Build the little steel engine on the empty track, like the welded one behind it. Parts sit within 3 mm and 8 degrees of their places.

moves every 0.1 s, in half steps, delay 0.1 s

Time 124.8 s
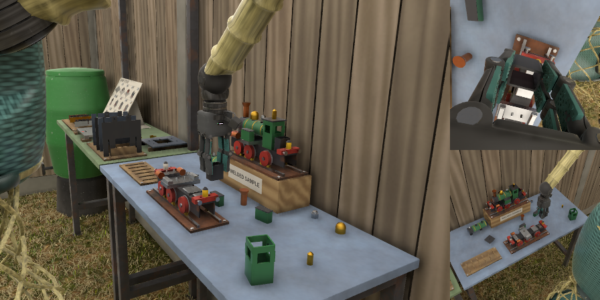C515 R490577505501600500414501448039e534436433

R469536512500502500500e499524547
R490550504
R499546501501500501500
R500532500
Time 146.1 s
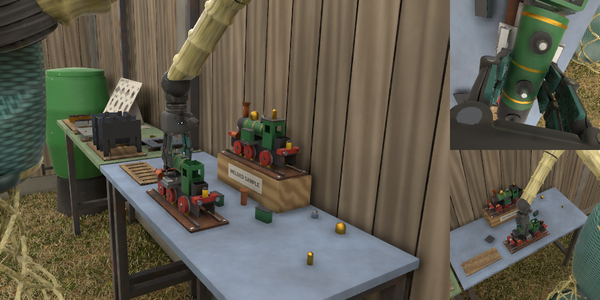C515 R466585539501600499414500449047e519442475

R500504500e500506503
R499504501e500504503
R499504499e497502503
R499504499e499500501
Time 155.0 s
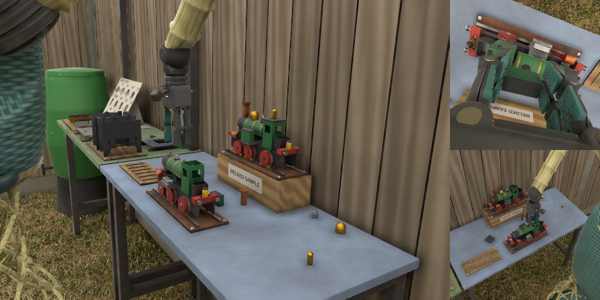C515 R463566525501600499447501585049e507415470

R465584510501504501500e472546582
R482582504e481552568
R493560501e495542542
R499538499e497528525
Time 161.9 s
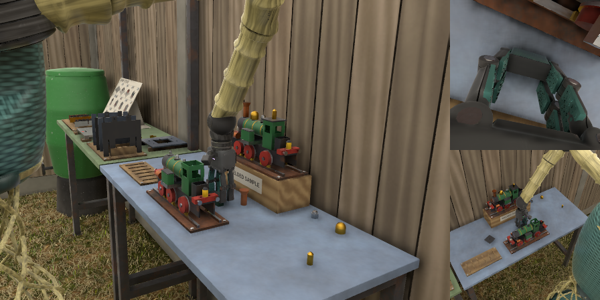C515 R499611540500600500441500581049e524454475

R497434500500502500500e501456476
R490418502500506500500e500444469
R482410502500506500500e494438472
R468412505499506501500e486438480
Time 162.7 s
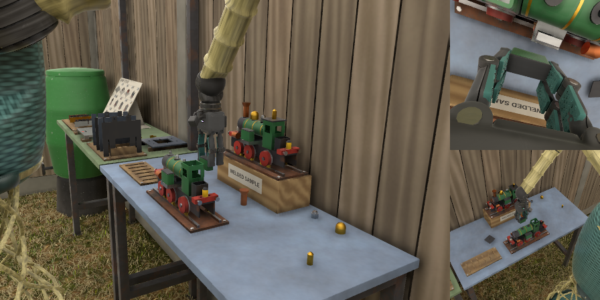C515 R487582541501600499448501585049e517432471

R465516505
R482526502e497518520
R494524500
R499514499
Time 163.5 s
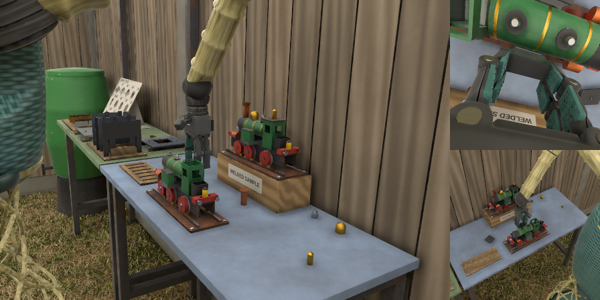C515 R481587542500600500449500586049e515435476

R500506500
R500508500
R500508500
R500508500
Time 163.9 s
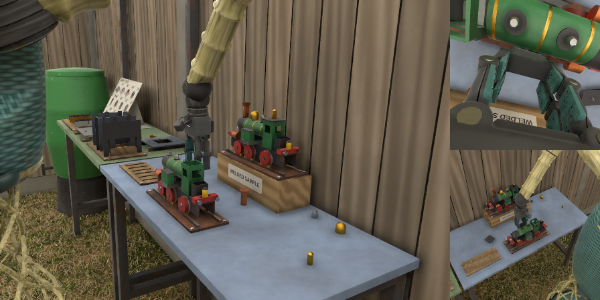C515 R481588542500600500449500586049e515436477

R500508500
R499508501
R499508501
R499510501
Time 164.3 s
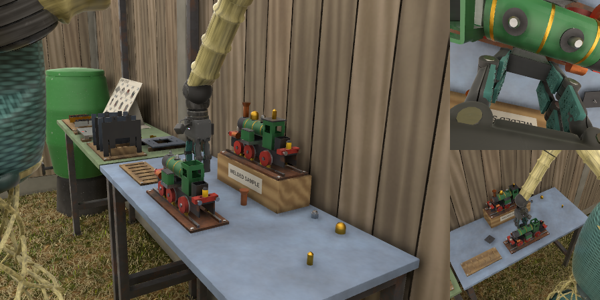C515 R481590542500600500449500586049e515437478

R500508500
R500504500
hold
hold
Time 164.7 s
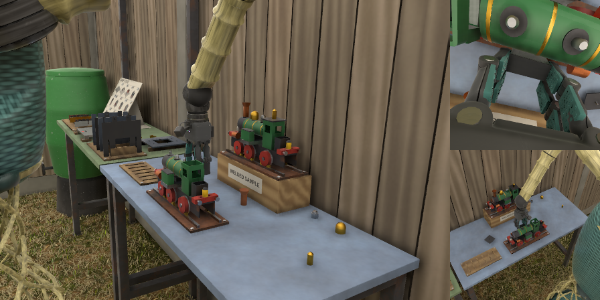C515 R481592542500600500449500586049e515438479

R500500500499500501510
hold
hold
hold
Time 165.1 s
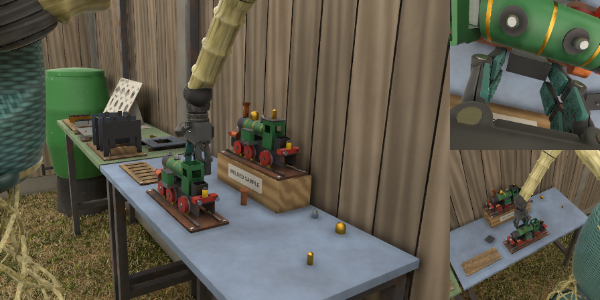C515 R481592542500600499450501586059e515438479

hold
hold
R499488501e504494490
R500472500e504484482
R510458496e507474470
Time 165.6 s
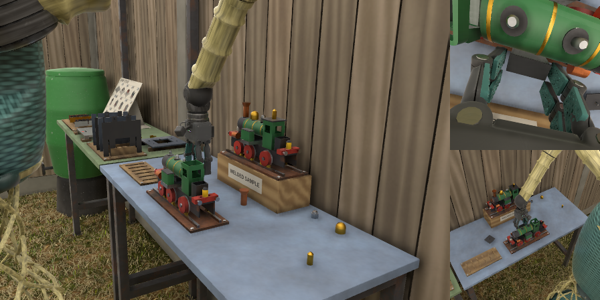C515 R481590542500600499449500586059e516437477

R523452491e514474460
R548450485500498500500e525474440
R573452477500496500496e536480423
R590454471500492500500e542490412
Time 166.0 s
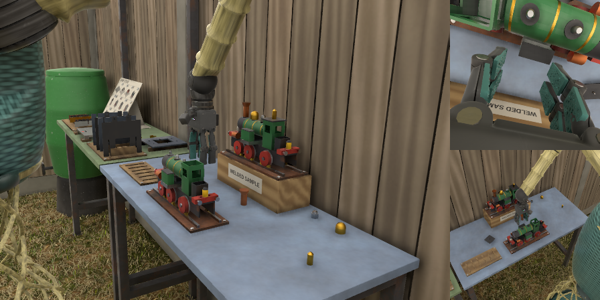C515 R488580539500600500449500586059e521431464

R597456469500490500500e540496411
R600458469500488500500e535494411
R600458469500486500492e530498415
R599462468499486499500e529504419
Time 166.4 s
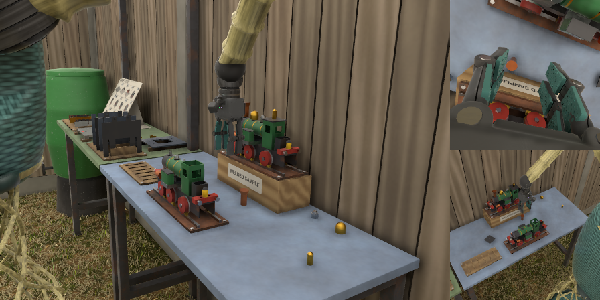C515 R510570533499600500442500581052e529431445

R600462469499488499500e523506425
R600460472499486499500e519506429
R599462471500486500490e518508433
R597466469501486499500e516510438
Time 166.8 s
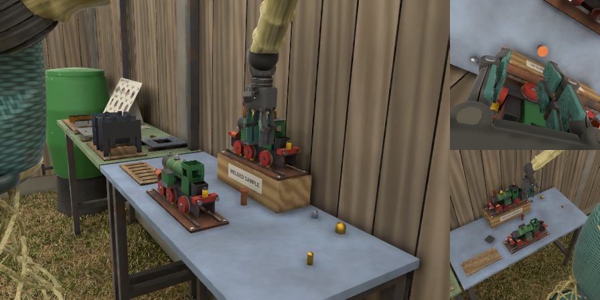C515 R531562526499600500433500575044e534433428

R600474469500486497500e515516445
R594496472499488499500e515526462
R586522475499488499500e517534477
R573554480499488499500
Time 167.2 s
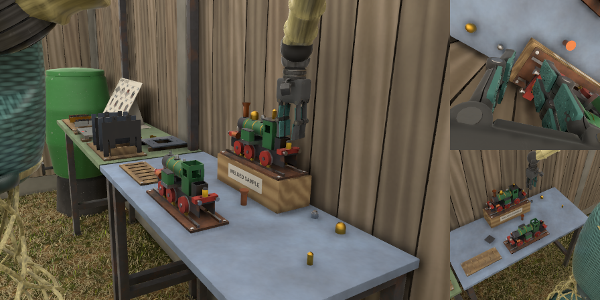C515 R553559520499600500426500568037e537438419

R559578482501488499500
R544596487501488499500e517560514
R532604490500486497500e517566522
R521610496500488497500e514566528
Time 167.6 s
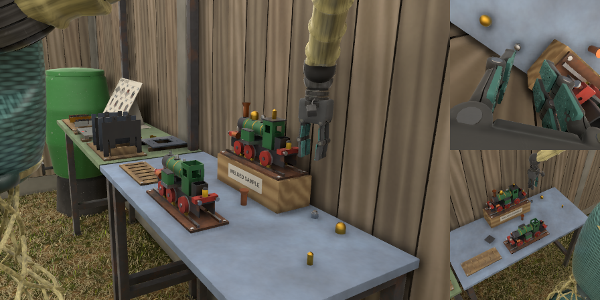C515 R565576516499600500420500560037e541451422

R511610500501490499500e512564534
R503602500e509560531
R500588500501496499500e506554531
R499564501e503540523
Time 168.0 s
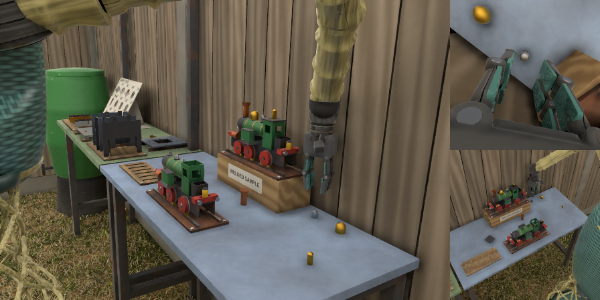C515 R568599515500600500416500555037e543464428

R497540500
R497516503
hold
hold
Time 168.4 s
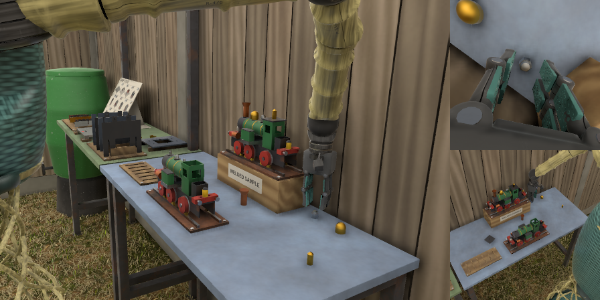C515 R568606515500600500416500554037e543467430

hold
R500506500
R500516500
R499528501
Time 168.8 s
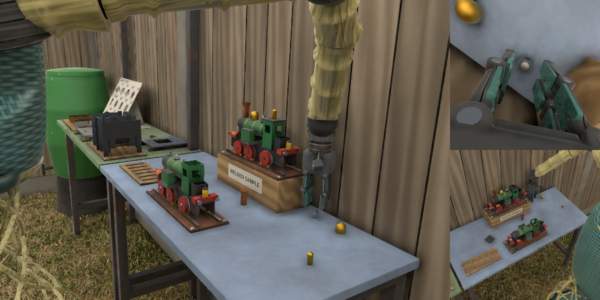C515 R568607515500600500416500554037e544468431

R499536501
R499532499
R499520499
R500508500
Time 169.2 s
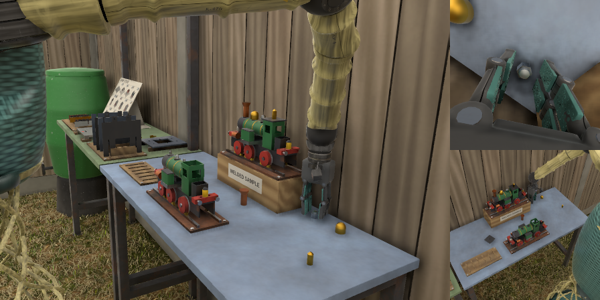C515 R568614515500600500416500554037e543472433

hold
hold
R497498500500500500471
hold
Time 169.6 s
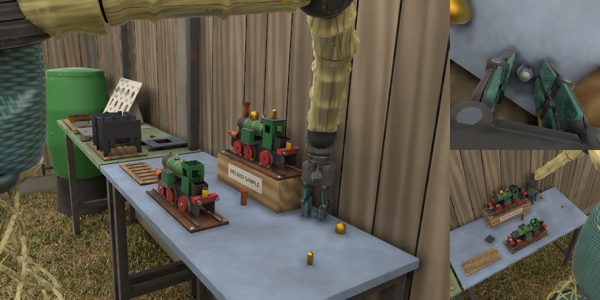C515 R568615515500600500416500554036e543472433

hold
hold
hold
hold
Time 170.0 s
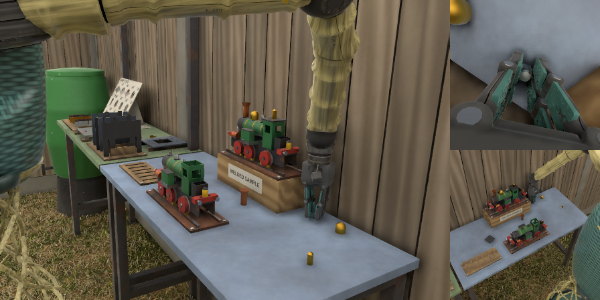C515 R568615515500600500416500554017e543472433

R499488501
R499472501e501486487
R497446500500498500500e501472479
R492424500500494500500e498452473
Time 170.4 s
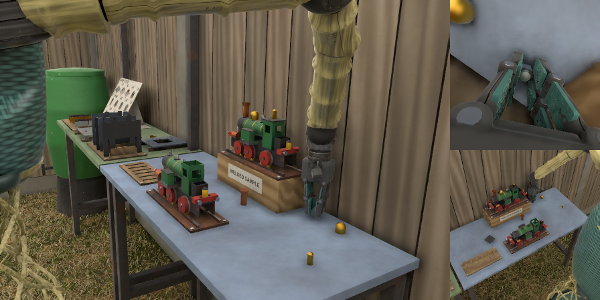C515 R568609515500600500416500554017e544469431

R479408499500486500500e497444469
R466400500497480500500e494438466
R449408498497474500500
R432418498499468501500
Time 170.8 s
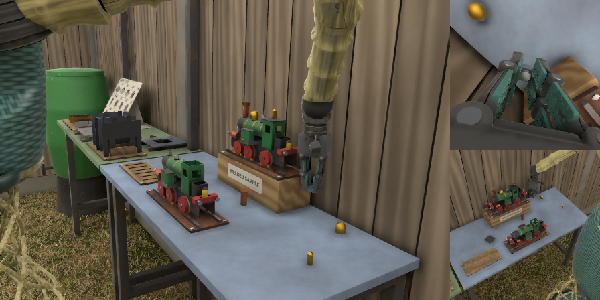C515 R561589515501600500409501541017e542455424

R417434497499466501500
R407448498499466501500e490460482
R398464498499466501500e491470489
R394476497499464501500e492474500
